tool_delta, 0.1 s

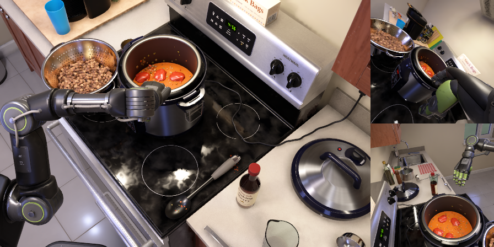R -117 883 649, 0 100 7, 16 -7 98, 68, tips 16 8 114, 25 92 112, 7 92 114, -11 91 111, -28 91 94. Camera 1198, -2 83 55, 100 2 0

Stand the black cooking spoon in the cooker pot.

R467483525487501516488t500507500i500494501m500498500r500496500l500496502
